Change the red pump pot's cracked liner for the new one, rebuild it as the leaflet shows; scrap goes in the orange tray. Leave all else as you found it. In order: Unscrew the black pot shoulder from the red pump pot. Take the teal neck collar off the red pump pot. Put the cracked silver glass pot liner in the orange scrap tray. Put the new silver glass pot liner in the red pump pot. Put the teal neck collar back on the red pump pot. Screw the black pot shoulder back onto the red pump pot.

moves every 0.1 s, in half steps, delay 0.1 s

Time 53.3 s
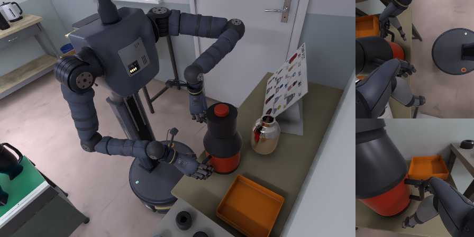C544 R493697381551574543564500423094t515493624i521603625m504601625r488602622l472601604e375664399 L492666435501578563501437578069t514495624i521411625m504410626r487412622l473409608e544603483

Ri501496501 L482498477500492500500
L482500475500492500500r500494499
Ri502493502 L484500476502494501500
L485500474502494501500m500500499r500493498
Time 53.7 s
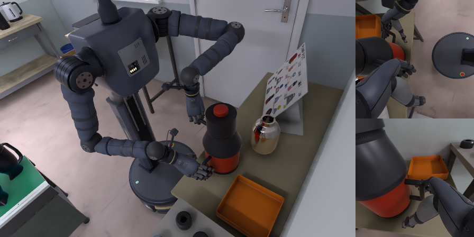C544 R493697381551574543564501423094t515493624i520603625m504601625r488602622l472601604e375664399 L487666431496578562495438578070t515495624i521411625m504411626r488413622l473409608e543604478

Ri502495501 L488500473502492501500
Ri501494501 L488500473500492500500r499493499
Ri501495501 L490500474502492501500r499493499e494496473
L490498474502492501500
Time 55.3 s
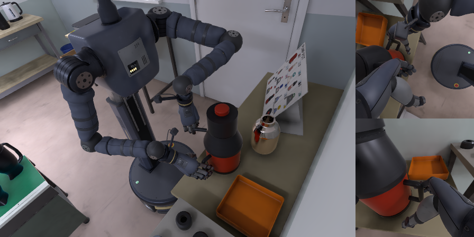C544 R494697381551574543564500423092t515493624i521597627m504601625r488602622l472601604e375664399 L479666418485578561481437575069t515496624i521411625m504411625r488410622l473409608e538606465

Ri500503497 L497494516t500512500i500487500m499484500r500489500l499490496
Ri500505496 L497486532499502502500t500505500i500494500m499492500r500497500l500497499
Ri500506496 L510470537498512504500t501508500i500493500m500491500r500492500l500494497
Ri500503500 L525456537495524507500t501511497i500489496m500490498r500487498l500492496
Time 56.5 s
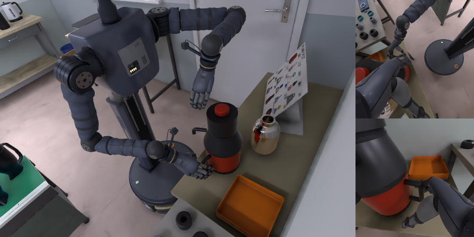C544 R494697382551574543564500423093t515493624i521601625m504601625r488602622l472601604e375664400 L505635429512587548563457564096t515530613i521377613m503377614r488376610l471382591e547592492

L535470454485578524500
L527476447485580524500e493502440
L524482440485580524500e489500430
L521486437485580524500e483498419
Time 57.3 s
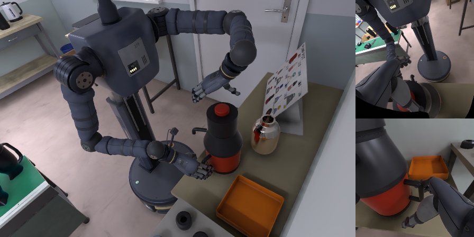C544 R494698382551574543564500423093t515493624i521601625m504601625r488602622l472601604e375664400 L515627405511599512596492472096t515530613i521377613m504377614r488376610l471382591e542588467

L517492451487558516500e467452436
L515494461490546513500e468464447
L509496474493534510500e475478463
L505496483495522507500e484494476
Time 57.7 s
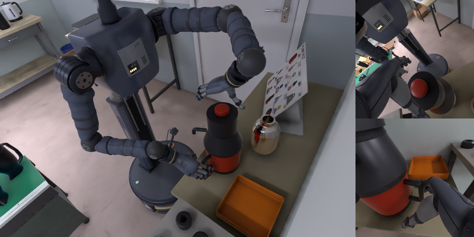C544 R494697381551574543564500423093t515493624i521601625m504601625r488602622l472601604e375664400 L518626394502600502578499438096t515530613i521377613m503377614r488376610l471382591e535578453

L503498493497510503500
hold
hold
hold
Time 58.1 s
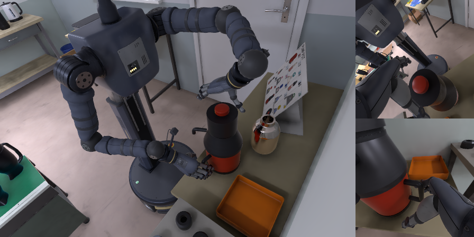C544 R494697382551574543564500423093t515493624i521601625m504601625r488602622l472601604e375664400 L519625393500600500574500432096t515530613i521377613m503377614r488376610l471382591e533577450

L501518498t500498501i500501501r500502502l500501500
L501534498500502500500t500495502i500504502m500501500
L501546498t500498501i500502501m501502502
L501548498t500495503i500504502m500501501
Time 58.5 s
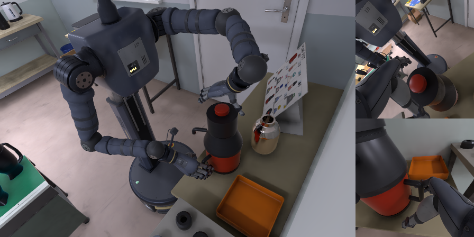C544 R494697381551574543564500423093t515493624i521601625m504601625r488602622l472601604e375664400 L519630392500600500573500432096t515527614i521380615m504377614r488377612l472384594e533579450

L501544498t500490505i500506503m500503501
L500534500t500502499i500499500m500499500e498510495
L500520500501500498500t500504497m500500501e498500499
Le499502497
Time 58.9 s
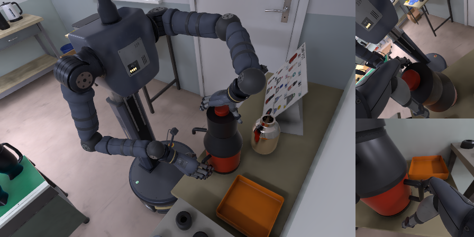C544 R494697381551574543564500423093t515493624i521601625m504601625r488602622l472601604e375664400 L519639392500600500573500432096t515523617i521382616m504378615r488378612l472385594e533584449

hold
Lt500498502i500505504m500505503r500505503l500504503
Lt500495503i500506504m500506504r500506504l500505504
Li500507505l500505504
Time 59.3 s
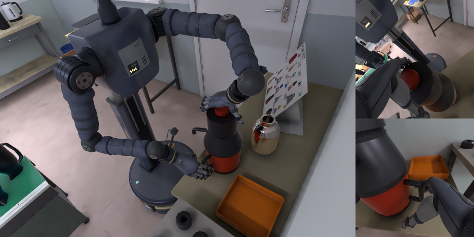C544 R494697381551574543564500423093t515493624i521601625m504601625r488602622l472601604e375664400 L519639392500600500573500432096t515524616i521383618m504382618r488382614l473390598e532584449

Li500506503m500505503r500504503l499508505
Li500503501m500505503r500505503l499507505
Lt500499501m500505503r500505503
Lt500498502m500505503r500505503l500504502
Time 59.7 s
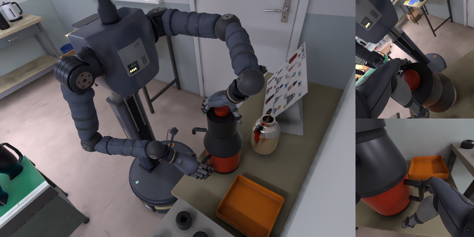C544 R493697382551574543564500423093t515493624i521601625m504601625r488602622l472601604e375664400 L519639392500600500573500432096t515521618i521386619m504387622r488387618l472399604e532584449

Lt500497502m501500500r500504503l500502501
Lt500496502m500500499r500505502l500499499
Lt500494503i500501500m500500499r500506502l500501501
Lr500506501l500497499
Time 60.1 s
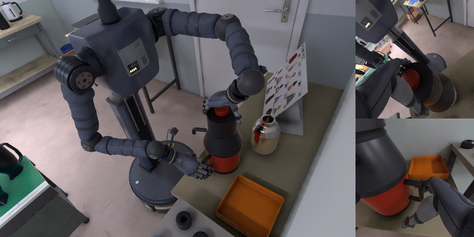C544 R493697382551574543564500423093t515493624i521601625m504601625r488602622l472601604e375664400 L519639392500600500573500432096t515516621i521385619m504387622r488393621l472400605e532584449

Lt500496502r500499500l500497499
Li500499500l501500500
Lt500493502i500503501m500502501l500495497
L500500500t500485503i500508503m500505501r500501500
Lt500479503i500512504m500507501
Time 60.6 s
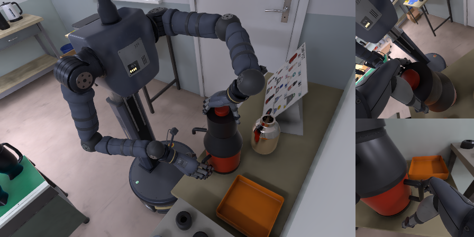C544 R494697381551574543564500423093t515493624i521601625m504601625r488602622l472601604e375664400 L519639392501600500573500432096t515513622i521385619m504387622r488391621l472398604e532584449

Lm500507501r500502500
Lt500482503m500507501r500504501
hold
hold
L500500500500480500500
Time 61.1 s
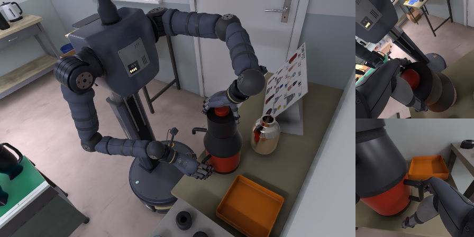C544 R494697381551574543564500423093t515493624i521601625m504601625r488602622l472601604e375664400 L519639392500600500573500432096t515510623i521387619m504388622r487393621l472394601e532584449

L499500502500458500500
L501500503498430499500e533504554
L501500503498408499500r500499500
L498500504499396502500e545500593
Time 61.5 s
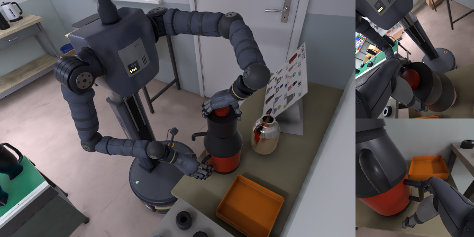C544 R494697381551574543564500423093t515493624i521601625m504601625r488602622l472601604e375664400 L519639392501600500593499464096t515510623i522387619m504388622r487393621l472394601e536585455

L498500504499394502500i498510503m500507502r501503501
L498500504500396500500r500502500e531484599
L497500501498396499500
L497500501498396499500
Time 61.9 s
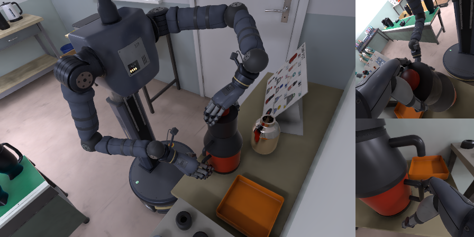C544 R494697382551574543564500423093t515493624i521601625m504601625r488602622l472601604e375664400 L519639393500600501588499547096t515510623i521387619m504388622r487392621l472394601e546582479

L498500499500400500500e506446566
L496498498500414500500
L499500497500428500500e492432518
L499500497500434500500
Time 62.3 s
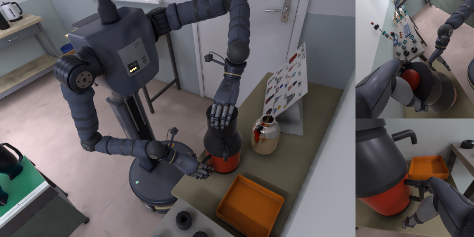C544 R493697382551574543564500423093t515493624i521601625m504601625r488602622l472601604e375664400 L518639394500600500542500591096t515510623i521387619m504388622r487392621l472394601e546570489

L499500497500438500500
L498500499500440500500e490462493
L498500499500442500500e501502498
L499500497500440500500e506526492
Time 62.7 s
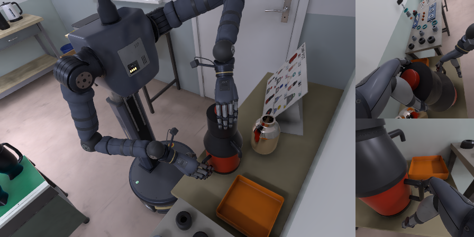C544 R493697381551574543564500423093t515493624i521601625m504601625r488602622l472601604e375664400 L517639394500600500505500600096t515510623i521387619m504388622r487392621l472394601e544562489

L499500497500428500500
L499500497500414500500
L500498496500404500500e488498432
L500498496500398500500
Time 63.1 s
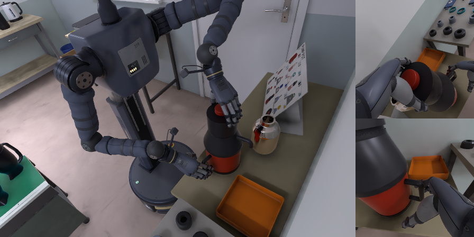C544 R493697381551574543564500423093t515493624i521601625m504601625r488602622l472601604e375664400 L517638393500600500444500583096t515510623i521387619m504388622r487392621l472394601e544565480

L502500496500396500500e471496405
L502498496500394500500
L502498496500394500500t501483503r501499500e462506407
R500500500 L502500494500394500500
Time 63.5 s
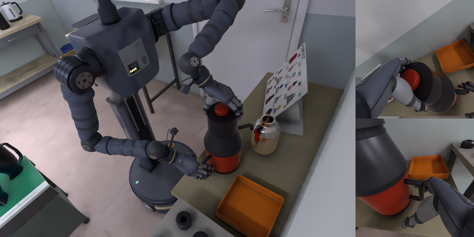C544 R493697381551574543564500423093t515493624i521601625m504601625r488602622l472601604e375664400 L517638392500600499402500521096t515510623i521387619m504388622r487392620l472394601e537566461

L503500497500394500500r501502501
Ri500499500 L503500499502394501500e459504434
L503500499502408501500e458480447
L503498499500432500500t501484503i498509503e464472463
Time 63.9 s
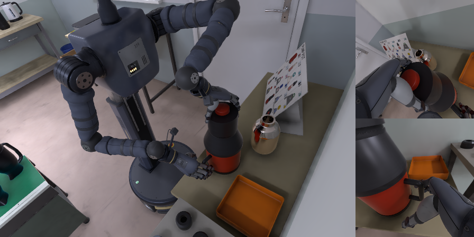C544 R494697381551574543564500423093t515493624i521600626m504601625r488602622l472601604e375664400 L517638392500600500410500455096t515511623i521387619m504388622r488392621l472394601e531568449

L502498501500460500500t500492502i499504502m500503501r500501500e476478479
Ri500501500 L502500501500484500500t500501500i500499500m500499500r500499500
Lt500502499i500498499m500498499r500498499l500498499
Lt500502499i500497498m500497498r500497498l500497498
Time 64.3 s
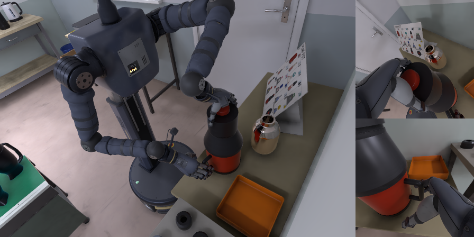C544 R493697381551574543564500423093t515493624i521601625m504601625r488602622l472601604e375664400 L518638391500600500424500435096t515513622i521386619m504387622r488392621l472394601e526564444

Lt500503498i500496497m500496497r500496497l500496497
Ri500499500 Lt500508496i500492494m500493494r500490494l500489491
Lt501512494i500494496r500489493
Lt501510495i500498499m500496497
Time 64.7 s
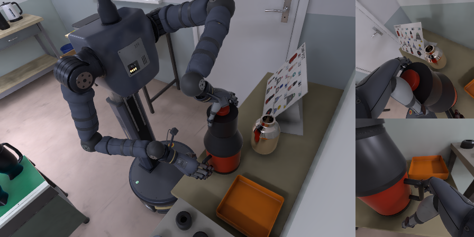C544 R493697381551574543564500423093t515493624i521601625m504601625r488602622l472601604e375664400 L518638392500600500424500435096t515518619i521380614m504382617r488384616l472387596e526564444

Lt499506496
Lm500499500
Lt500501499
hold
hold
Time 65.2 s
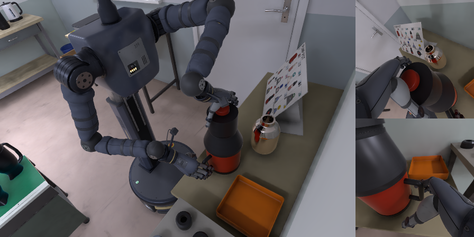C544 R493697381551574543564500423093t515493624i521600625m504601625r488602622l472601604e375664400 L518638392500600500424500435096t515527615i521379615m504379616r488378612l472382591e526564444

L501484503500510500500
L502472505500522500500
L502478505500544500500
L501494503500566500500
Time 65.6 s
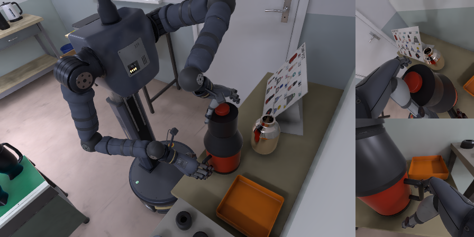C544 R493697381551574543564500423093t515493624i521600625m504601625r488602622l472601604e375664400 L518634392500600500414500449096t515527615i521379615m504379616r488378612l472382591e527561447

L502498501500584500500e522474544
L500500500500596500500
L499498502500602500500e533480571
L499498502500604500500
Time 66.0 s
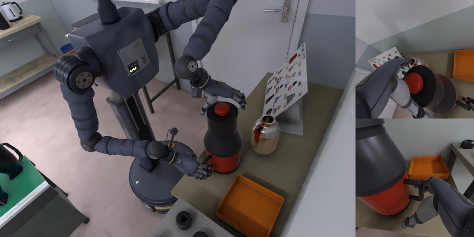C544 R493697381551574543564500423093t515493624i521600625m504601625r488602622l472601604e375664400 L518634392500600500400500505096t515527615i521379615m504379616r488378612l472382591e531557455

L500498500500602500500e538496588
L500500500500602500500
L500500500499604502500e530510591
L501500503499600502500
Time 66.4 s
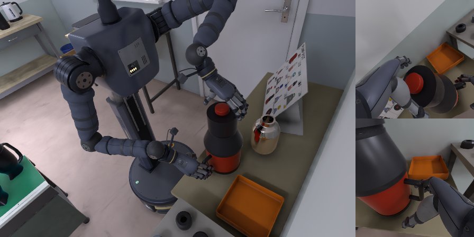C544 R494697381551574543564500423093t515493624i521600625m504601625r488602622l472601604e375664400 L518634392500600500440500580096t515527615i521379615m504379616r488378612l472382591e540557478

L502498501500588500500e510496559
L502498501500574500500
L501498498499566502500
L501498498499564502500
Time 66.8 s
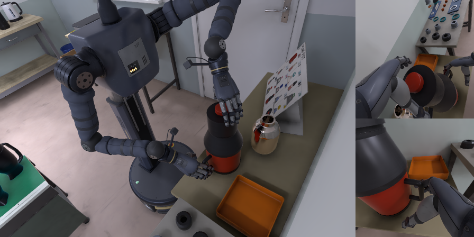C544 R493697381551574543564500423093t515493624i521601625m504601625r488602622l472601604e375664400 L518634392500600501494499600096t515527614i521379615m504379616r488378612l472382591e542557487

L503498499498562499500e515542515
L503500499498560499500
L502502501500566500500
L500500500500574500500
